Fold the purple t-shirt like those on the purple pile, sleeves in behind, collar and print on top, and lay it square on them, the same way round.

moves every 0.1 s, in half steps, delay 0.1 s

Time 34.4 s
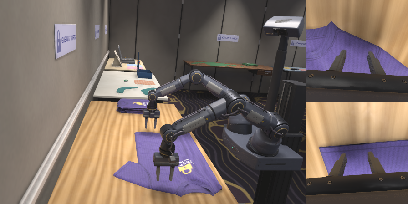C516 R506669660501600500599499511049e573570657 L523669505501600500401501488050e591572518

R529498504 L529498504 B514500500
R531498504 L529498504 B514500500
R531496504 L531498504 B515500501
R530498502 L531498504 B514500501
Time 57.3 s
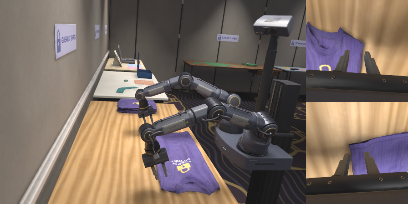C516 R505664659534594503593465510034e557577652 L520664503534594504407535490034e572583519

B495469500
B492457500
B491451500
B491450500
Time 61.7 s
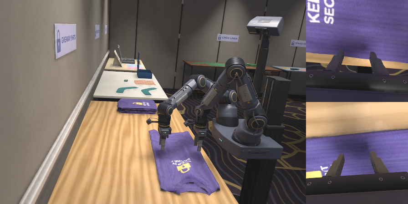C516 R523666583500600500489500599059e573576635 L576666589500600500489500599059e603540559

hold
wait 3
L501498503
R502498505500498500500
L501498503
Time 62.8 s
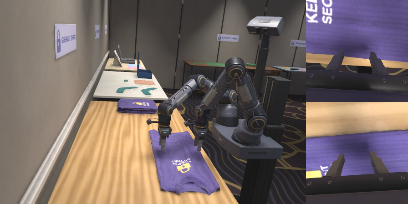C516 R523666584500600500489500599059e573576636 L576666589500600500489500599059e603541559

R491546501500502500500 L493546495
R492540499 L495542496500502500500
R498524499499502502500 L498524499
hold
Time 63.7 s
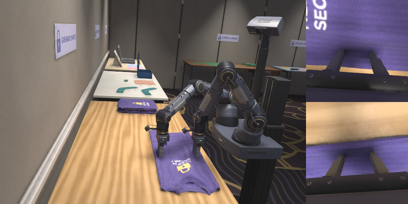C516 R521677583500600500491500600059e571584634 L574677588500600500491500600059e594546562

R501504503 L502504501
R502506501
R502506501 L501504503
R502506501 L502504501
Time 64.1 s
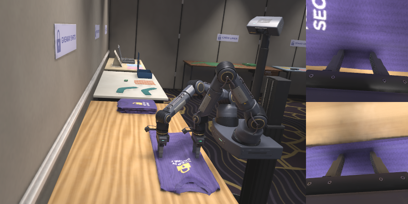C516 R521678583500600500491500600059e571585633 L574677588500600500491500600059e593547563

R501506503 L502504501
R501506503 L502504501
R502506501 L502504501
L501504503
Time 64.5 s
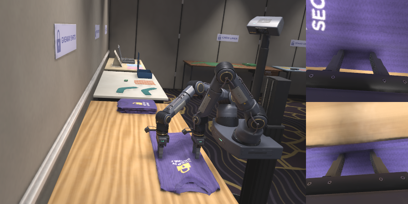C516 R521679583500600500491500600059e570585633 L574679588500600500491500600059e592548564

R503506503 L501504503
L502504501
R502506501500500500490 L502504501500500500490
R502506501500500500490 L502502501500500500490
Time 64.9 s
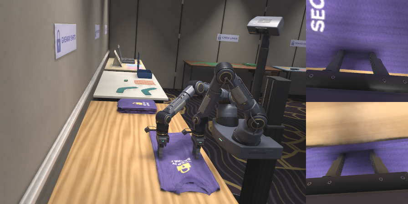C516 R521679583499600500491500600059e570585633 L574679588500600500491500600059e592548564

R503506503500500500490 L502502501500500500490
L502504501
hold
hold
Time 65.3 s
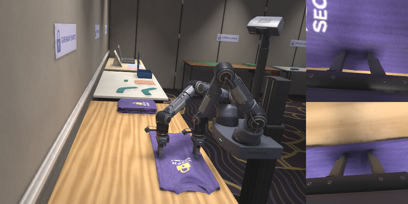C516 R521679583499600500491500600049e570585633 L574679588500600500491500600050e592548564

R504504502501500498490 L501502503500500500490
R504506502501500498490 L501502503500500500490
R501506503 L502504501500500500490
hold
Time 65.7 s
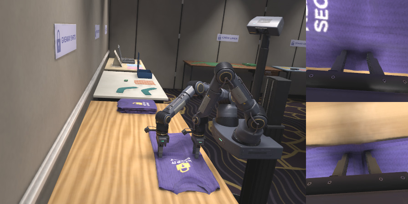C516 R521679583500600500491500600040e570586633 L574679588500600500491500600040e592548564

R503506503500500500490 L502502501500500500490
R503506503500500500490 L502504501500500500490
R503506503500500500503 L502504501500500500503
hold
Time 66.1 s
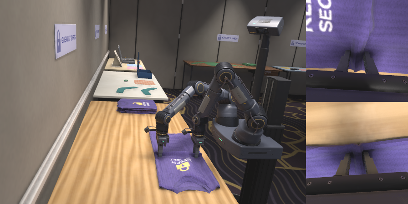C516 R521679583500600500491500600030e570585633 L574679588500600500491500600030e592548564

R503506503500500500490 L501502503500500500490
R503506503500500500490 L502502501500500500490
R503504503500500500490 L502504501
hold
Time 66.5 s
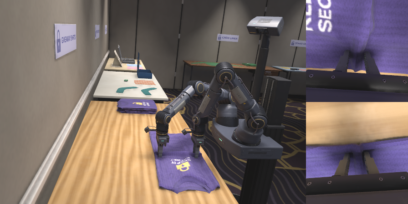C516 R521679583500600499491501600022e570585634 L574679588500600500491500600027e592548564

R503506503
R503506503503500499503
R504506502503500499490 L504502502500500500490
R504506502500500500490 L504504502500500500490
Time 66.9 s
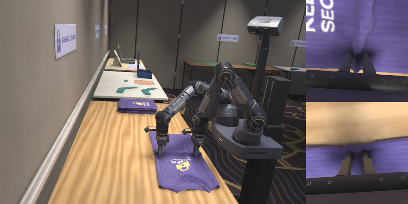C516 R521679583500600500491500600024e570586633 L574679588500600500491500600023e592548564

L502504501500500500490
hold
hold
hold
hold
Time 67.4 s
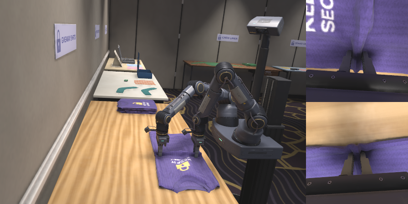C516 R521679583500600500491500600015e570585633 L574679588500600500491500600023e592548564

hold
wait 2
R504506502500500500493 L503502503500500500493
R504506502500500500493 L504502502500500500493
R504506502501498498493 L502504501500500500493
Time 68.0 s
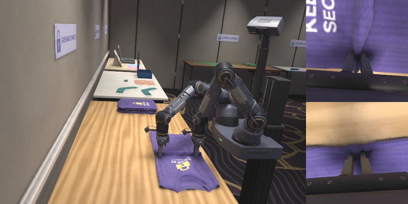C516 R521679583499600500491500600015e570585633 L574679588500600500491500600014e592548564

hold
R504506502500500500495
R504506502500500500495
R504506502500500500495
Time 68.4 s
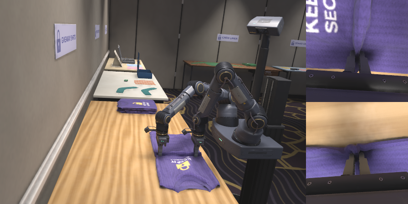C516 R521679583500600500491500600009e570585633 L574679588499600500491500600008e592548564

hold
hold
hold
hold
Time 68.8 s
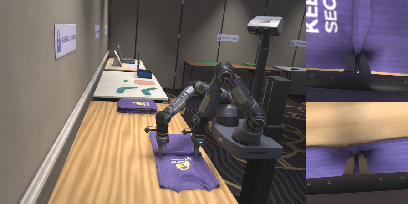C516 R521679583500600500491500600007e570585633 L574679588499600500491500600008e592548564

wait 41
R502502501 L502498501
R502490501e498492499 L502486501e496488500
R504472502e498472499 L504468502e495470502
R504454502e500458500 L503454503e498458499
R503446503e500456500 L501448503e505454493
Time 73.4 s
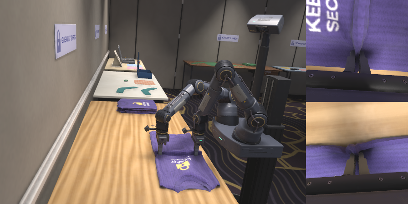C516 R521676583500600500491500600007e570582633 L574675588500600500491500600008e592544564

R501448503e500458500 L502448501e505456493
R502456501e498462499 L502456501e499458497
R502462501e498466499 L502464501e495464502
R501470503e496472498 L502470501e489468506
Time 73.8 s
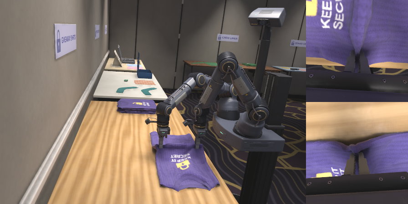C516 R521665583500600500491500600007e570572633 L574665588500600500491500600008e593534563

R501486503e497486497 Le488484508
L501496503
hold
hold
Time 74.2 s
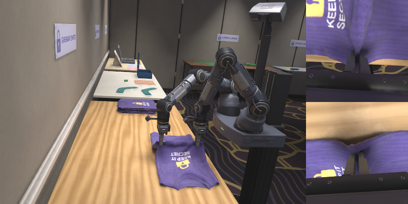C516 R521662583500600500491500600007e570567633 L574661588500600500491500600008e591530565

hold
hold
hold
R502486501 L502486501
R504472502 L504472502
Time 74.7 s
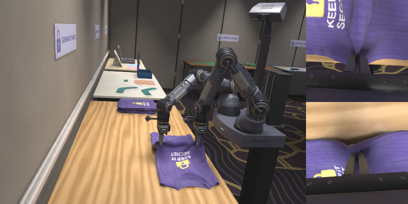C516 R521662583500600500491500600007e570567633 L574661588500600500491500600008e591529565

R504456502 L505458504
R503446503 L503450503
R501442503 L503446503
R503444503 L505446504
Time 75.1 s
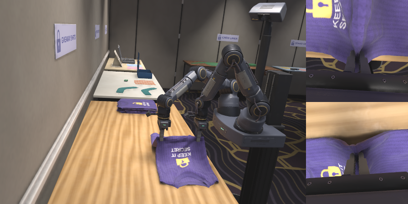C516 R521652584500600500491500600007e572560635 L574651589499600500491500600008e601523559

R503442503 L505444504
R503442503 L505444504498498499500
R505442504 L505444504
R505444504 L505444504
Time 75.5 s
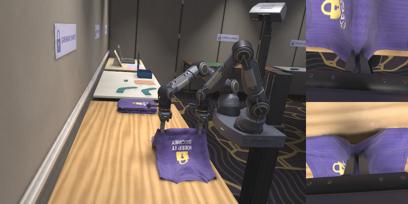C516 R521639584500600500491500600007e574554637 L575639589500600500490500600008e611518556

R503442503 L503444503
R505442504 L503444503
R504442506 L505444504501502498500
R504444506 L507444505
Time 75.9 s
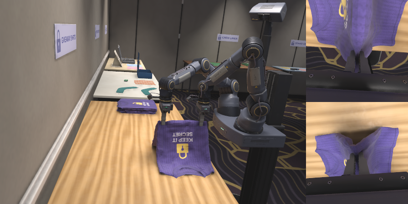C516 R522627584500600500491500600007e576548638 L576627589500600500490500600008e621514554

R504444506500502500500 L505444504500502500500
R503442508501504498500 L505444504500504500500
R504442511500504500500 L505444504
R506444511500504500500 L505444504498504499500
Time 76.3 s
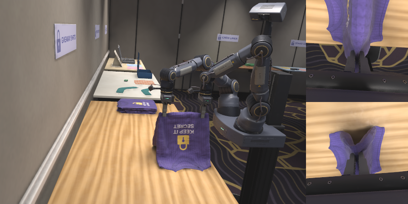C516 R522615585500600500493500600007e578544640 L577615590500600500493500600008e630512553

R506444511500504500500 L507446505
R505444513500504500500 L506446507500504500500
R504444515500504500500 L507446505500504500500
R506444516500504500500 L507444505500504500500
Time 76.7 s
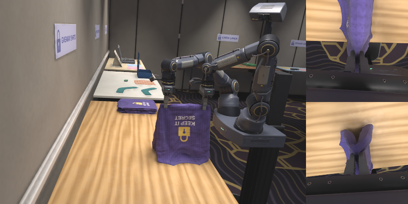C516 R523604587500600500495500600007e580541641 L577605591501600500495500600008e636511552

R507444514500504500500 L507444505500504500500
R509446515500504500500 L507446505500504500500
R507456514 L505456504
R504468511500502500500 L505468504500502500500
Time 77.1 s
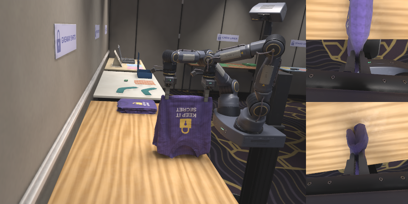C516 R524591590500600500499500600007e582537644 L578591591500600500498500600008e642510552

R502484505 L505484504
hold
hold
R503500503
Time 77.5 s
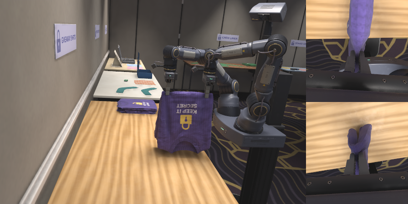C516 R524588591500600500499500600007e582537644 L579589592500600500499500600008e643510552

hold
hold
L501500503
hold
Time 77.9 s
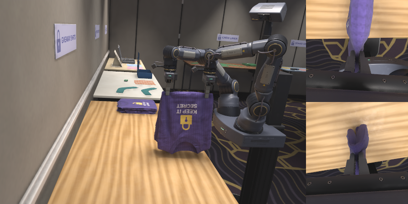C516 R524589591500600500499500600007e582537644 L579589592500600500499500600008e643510552

hold
hold
hold
hold
